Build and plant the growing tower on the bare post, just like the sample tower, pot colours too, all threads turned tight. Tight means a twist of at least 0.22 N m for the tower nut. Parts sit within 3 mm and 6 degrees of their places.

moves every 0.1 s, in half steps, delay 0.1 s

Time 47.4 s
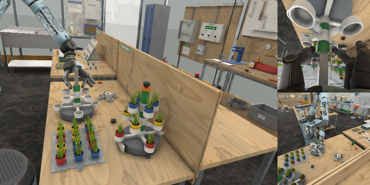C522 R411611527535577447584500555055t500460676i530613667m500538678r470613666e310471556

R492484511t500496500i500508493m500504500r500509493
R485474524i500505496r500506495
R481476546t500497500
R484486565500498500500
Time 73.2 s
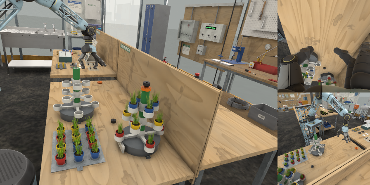C522 R409603617505599488588501547066t500454676i530620661m500544678r470625657e331480552

R514550612523514509500
R516552613522514507500i500503497
R515554612522512507500i500503497
R515556612521512505500i500503497
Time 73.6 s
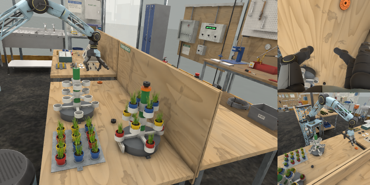C522 R412615645497600504593501537066t500454676i530618663m500544678r470625657e343498565

R515556612520512503500i500503497
R514560612518510504500i500503497
R514562612515508503500
R514566605513506502500i500505496
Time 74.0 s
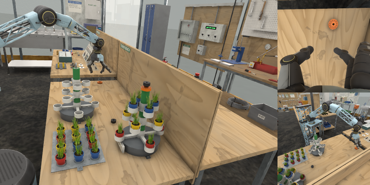C522 R414626666494599514595501531066t500454676i530616665m500544678r470625657e348512573

R512566593509504500500i500506495
R510564580508504498500e500602556
R509562565i500505496
R506558546i500505496
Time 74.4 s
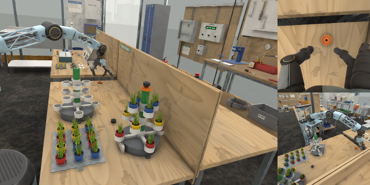C522 R416640685493598519596501528066t500454676i530619662m500544678r470625657e351536585

R507546521i500505496
R505528506i500503497
R503514501
R503506501
